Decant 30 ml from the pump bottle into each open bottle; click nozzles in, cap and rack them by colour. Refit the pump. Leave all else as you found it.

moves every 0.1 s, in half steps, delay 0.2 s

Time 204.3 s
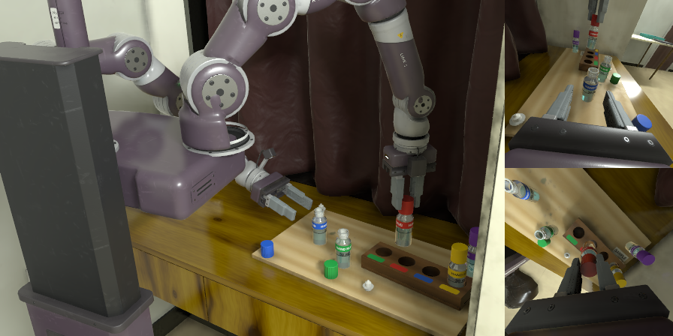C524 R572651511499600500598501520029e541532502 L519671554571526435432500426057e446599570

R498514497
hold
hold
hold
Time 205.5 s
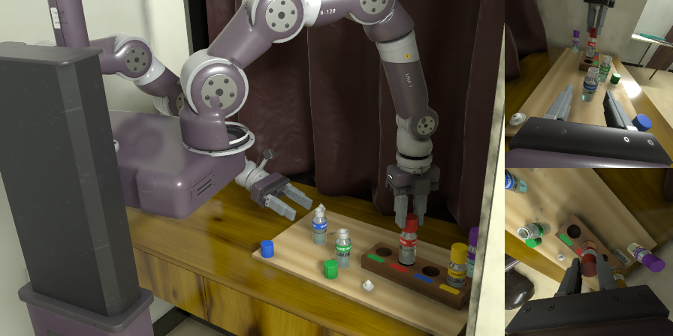C524 R573658510500600500598500520029e544537502 L519671554571526435432500426057e446599570

R497512499
hold
hold
hold
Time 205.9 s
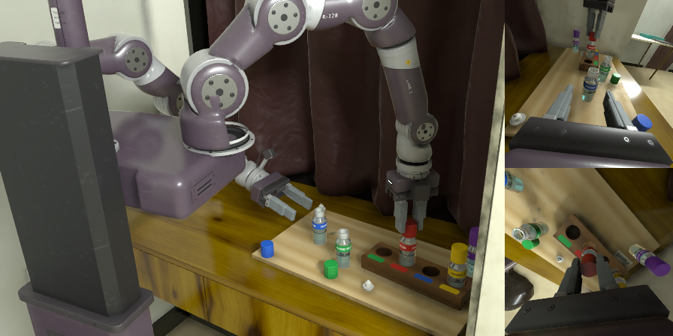C524 R573661510500600500598500520029e545540503 L519671554571526435432500426057e446599570

R496498498
hold
R497506499
R498512501
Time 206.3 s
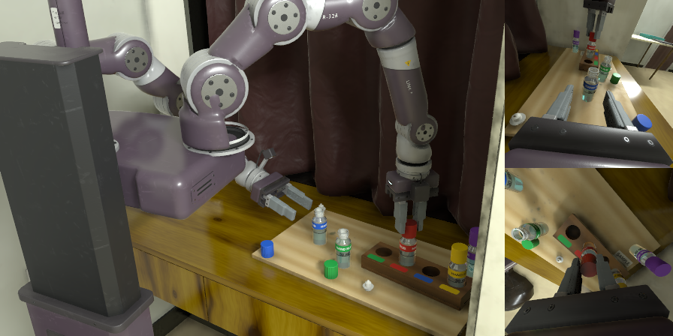C524 R573661510500600500598500520029e545540502 L519671554571526435432500426057e446599570

R498514501
R500514500500500500519
R497508499
hold
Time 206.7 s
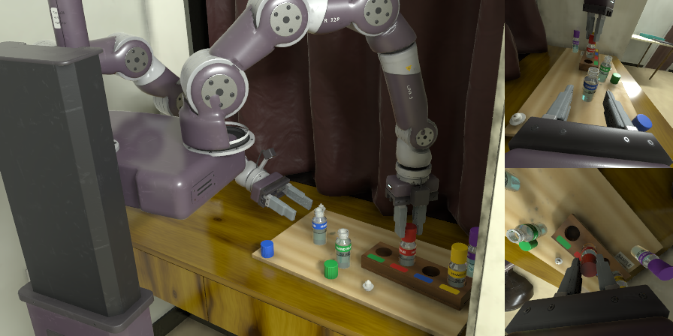C524 R573663510500600500598500520029e545542503 L519671554571526435432500426057e446599570

hold
R497494499
R499482498
R499468498
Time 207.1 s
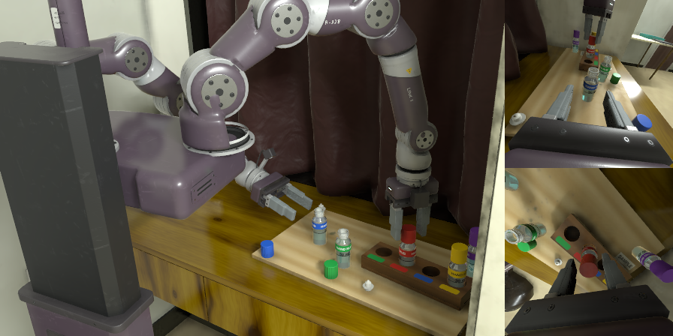C524 R573664510499600500598501520048e546543503 L519671554571526435432500426057e446599570

R495452499500496500500
R488444496500492500495
R470454485500478500500
R449472474500460500493
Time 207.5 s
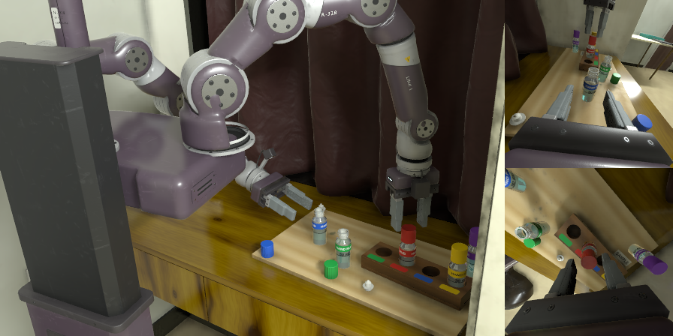C524 R573657510500600500598500522048e544538502 L519671554571526435432500426057e446599570

R430488465500442500500
R420500460500432500496
R426534463501438502500
R440570471501452502500
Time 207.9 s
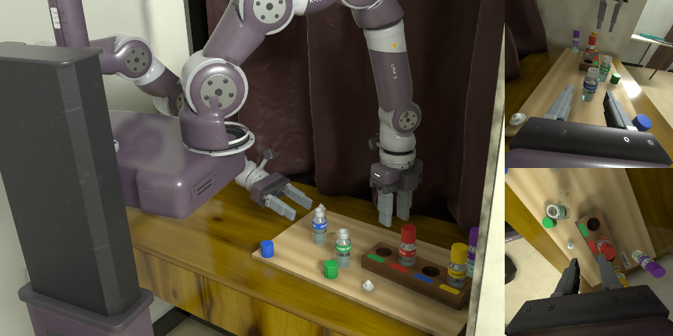C524 R562652504500600500585500552032e539529500 L519671554571526435432500426057e446599570

R457586479500466500500
R471580487500476500500
R479560492500484500500
R484538493500490500497
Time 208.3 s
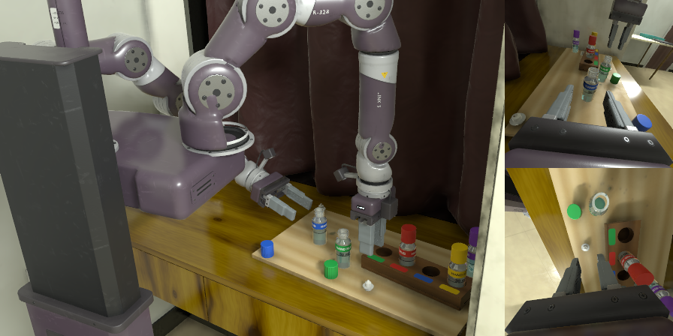C524 R551667499500600500564500577032e542538497 L519671554571526435432500426057e446599570

R490518495
hold
hold
hold
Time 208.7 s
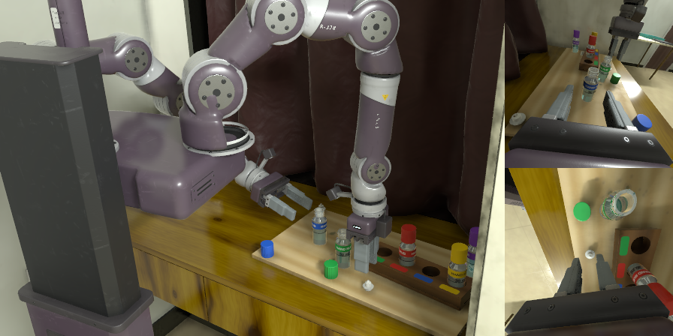C524 R548674497499600500559500581029e544547497 L519671554571526435432500426057e446599570

hold
hold
R502512499502500499495 L505500490
R503528498502500499490 L514504477499500498497
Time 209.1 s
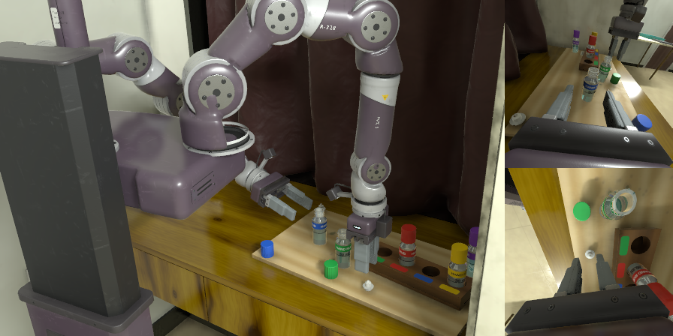C524 R548674498499600500559500581029e544547497 L519671554571526435432500426057e446599570

R505540497 L524508467
R505544497 L530510461500500500496
R502538496 L534510463
R499528498499500498500 L531510467
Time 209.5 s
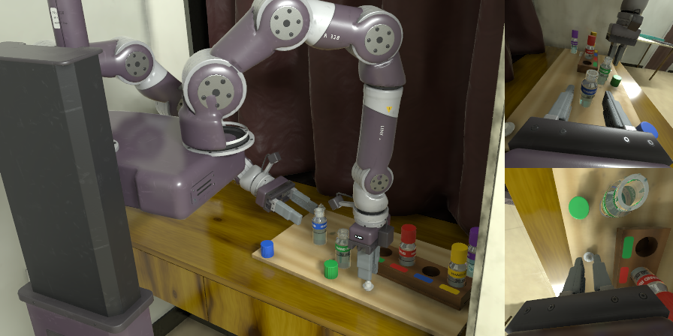C524 R550681497499600501559500581019e546553496 L523673549571526434432500426050e448601567

R497514499 L526508473e516518481
R496504500 L518506480e513512487
L508502490e508508493
L501498495500500500497e502504496
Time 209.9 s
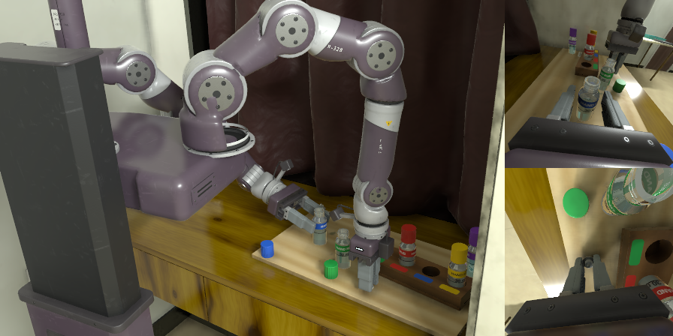C524 R550686497500600500559500581019e547559496 L530675543571526434432500427050e451606562

Le499502498
R500498500500500500490 L497498499500500500485
hold
R497498499
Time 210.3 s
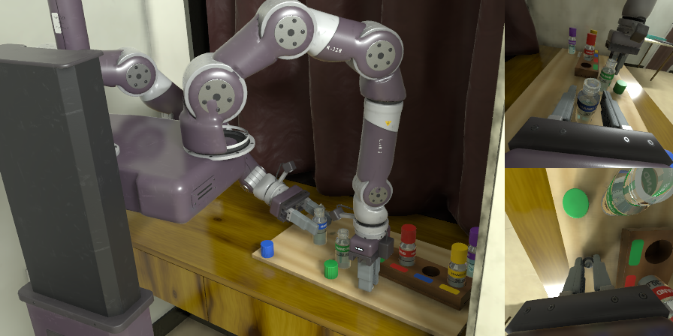C524 R550686497500600500559500581019e547559496 L531675542571526434432500427034e451606561

hold
hold
hold
R497480499
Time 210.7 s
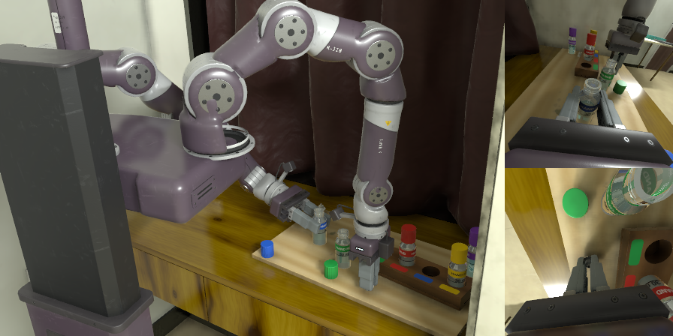C524 R550686497500600500559500581011e547559496 L531676542571526434432499427034e451606561

R497460502500498500500
R495432510500490500500
R489410521500482500500
R483394534500472500500
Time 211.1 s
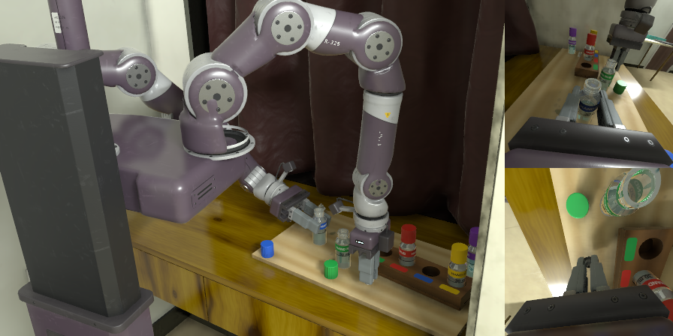C524 R550679498500600500557500582011e545552497 L531676542571526434432499427034e451606561

R477394547500458500500
R466420572501436502500
R456456594499418503500
R451482609499404503500
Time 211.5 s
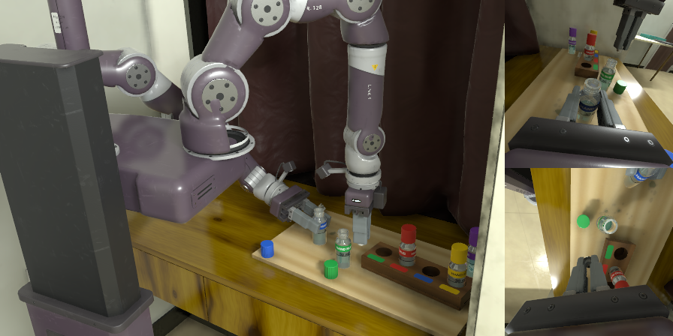C524 R546660506501600500536499593011e538536502 L531676542571526434432500427034e451607561

R449494613501400502500
R449500605503406501500
R452504594503416501500
R460502578501430502500
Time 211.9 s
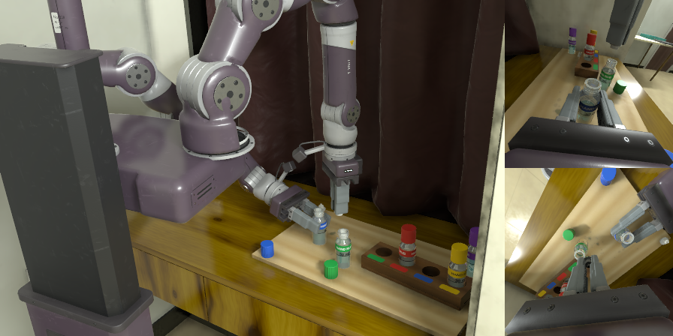C524 R537656529500600499470501595011e528530520 L531676542571526434432499427034e451607561

R470504563501444502500
R481514542502464499500
R487522522502480499500
R494516509
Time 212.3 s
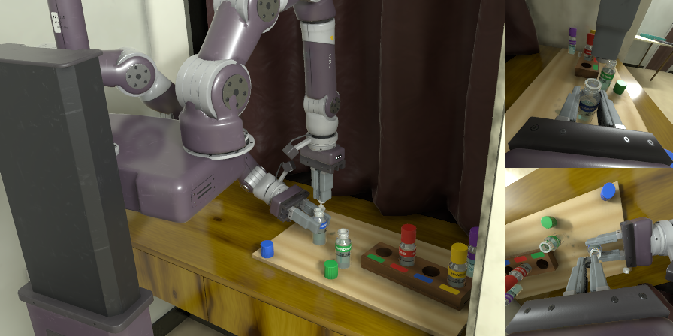C524 R530657544500600499430500572011e521531533 L531676542571526434432500427034e451606561

hold
hold
hold
R496500500
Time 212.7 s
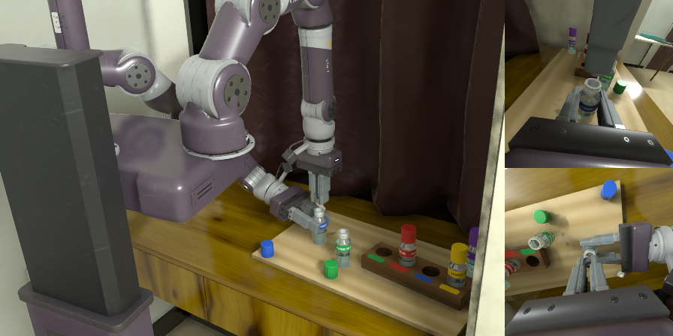C524 R529660546500600500426500568011e520534536 L531676542571526434432499427034e451606561

R494502501
R496508500
R497514499
R496518498
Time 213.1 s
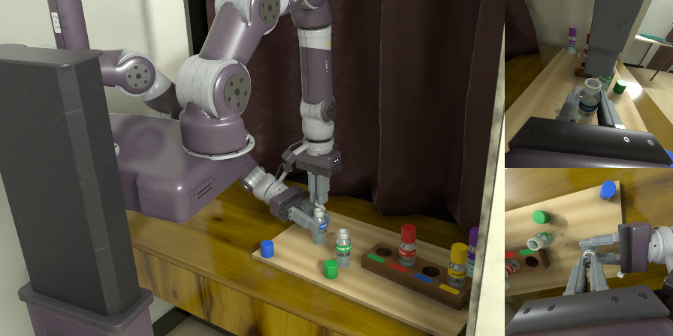C524 R528661546500600500426500568011e520535536 L531676542571526434432500427034e451606561

R497516499
R497516499
R497518499
R497518499
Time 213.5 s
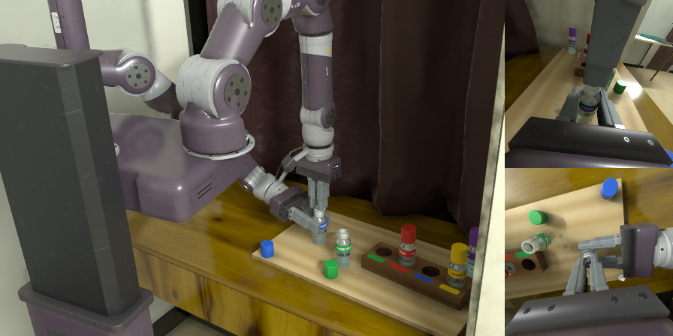C524 R528665546500600500426500568011e521538537 L531676542571526434432500427034e451606561

R497522499
R497524499
L497498499500500500497
hold
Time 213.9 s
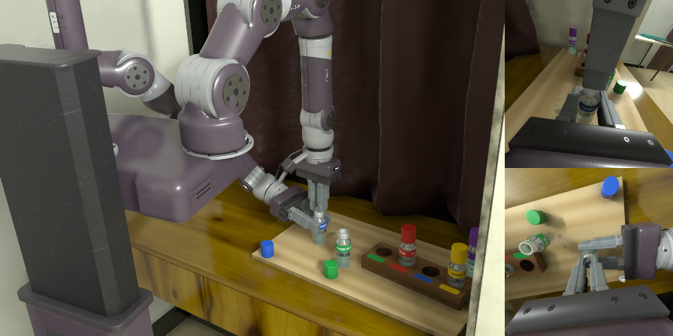C524 R528666546500600500427500568011e521540538 L531676542571526435432500426034e451607561

hold
hold
R500500500 L500500500
hold
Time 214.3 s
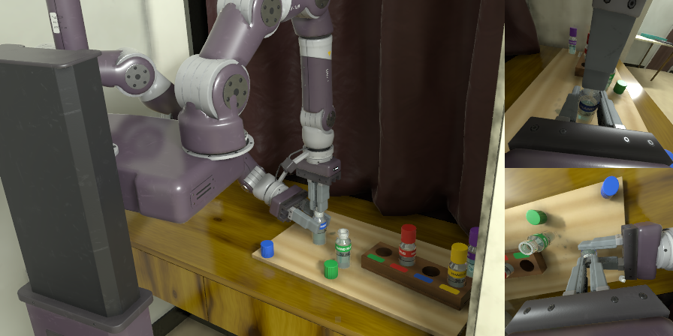C524 R528666546500600500427500568011e521540538 L531676542571526435432500426033e451607561

hold
R497500499
hold
R497498499
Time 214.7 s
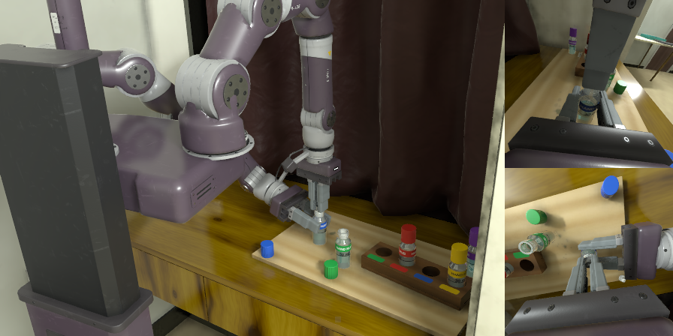C524 R528666547500600500427500568011e521540538 L531676542571526434432499426033e451607561

R496496498
hold
R496494498
hold
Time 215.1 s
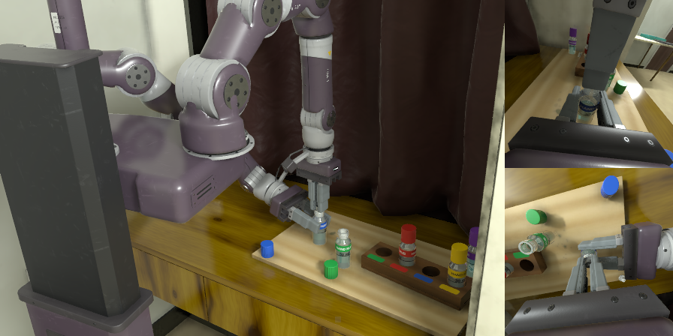C524 R528666547500600500427500568011e521539538 L531676542571526434432500427033e451607561

L497500499
hold
R496496498500500500511
R496496498
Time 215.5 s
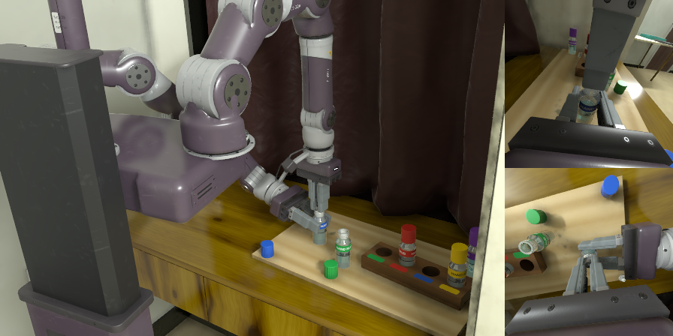C524 R529666547500600500427500568011e521539538 L531675542571526434432500427033e451607561

hold
hold
R497490499
R497474499
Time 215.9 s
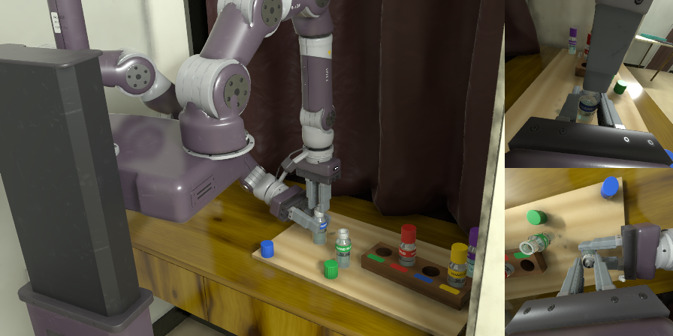C524 R528665546500600500427500568022e521539537 L531676542571526434432500426033e451607561

R493462497500490500500
R486460497500472500500
R477470493500448500504
R470486490500428500500
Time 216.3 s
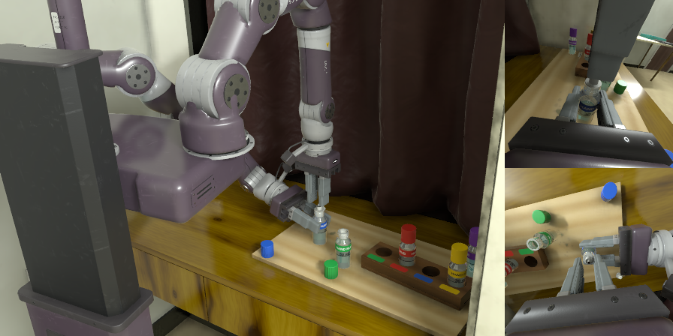C524 R527659546500600500421500561022e519533536 L531676542571526434432500426033e451607561

R465496488500414500507
R459498487498408501500
R457498486500404500503
R457498486501404502500
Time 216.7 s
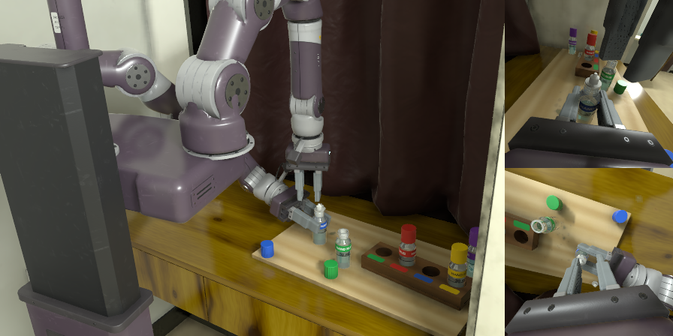C524 R520657544500600500400500506029e514531536 L531676542571526434432500426033e451607561

R458498485501404502503
R458498485500404500500
R457500484500402500503
R457500484500404500500
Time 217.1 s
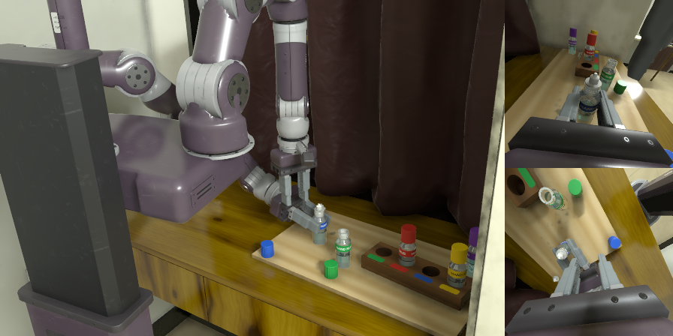C524 R513657542500600501415500447035e509530534 L531676542571526434432500427033e451607561

R458502485500404500503
R458506485499404503500
R461520486499408503500
R464540487500414500500
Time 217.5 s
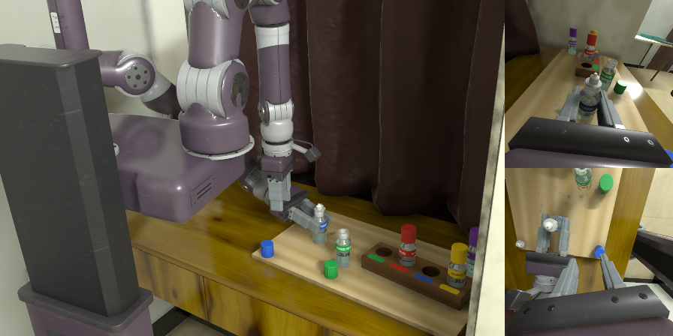C524 R504657539501600500471500404041e500531530 L531676542571526434432500426033e451607561

R468554489500426500504
R473558490501444502500
R481550493501460502500
R488536496500474500500
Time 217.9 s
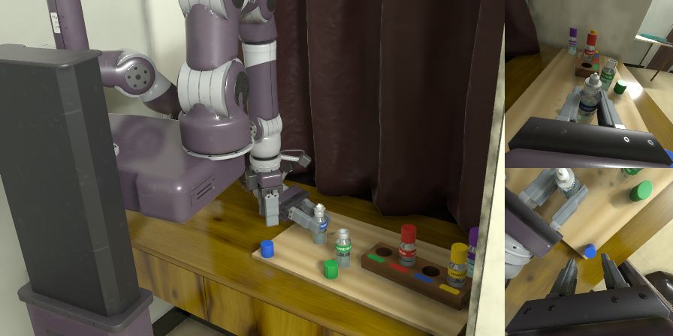C524 R497667536500600499530499405045e494539529 L531676542571526435432500426033e451607561

R492518498502484499500
R495506499
hold
hold
